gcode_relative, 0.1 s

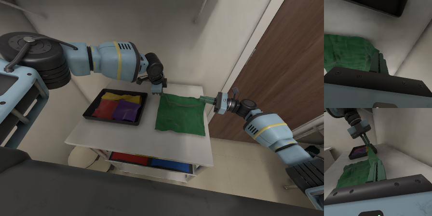R 629 -143 98, 25 97 -6, 97 -25 7, 2. L 634 83 102, 29 -12 -95, 96 1 29, 2. Base. Head 8 50. Camera 177 11 517, 64 9 -76, 15 -99 0

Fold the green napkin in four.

T1 G91 G1 X-9.0 Y-1.0 Z-1.9 A-0.3 B-1.9 C1.2 S0.4
T2 G91 G1 X-9.0 Y0.3 Z-0.2 A0.1 B-1.1 C0.0 S1.0
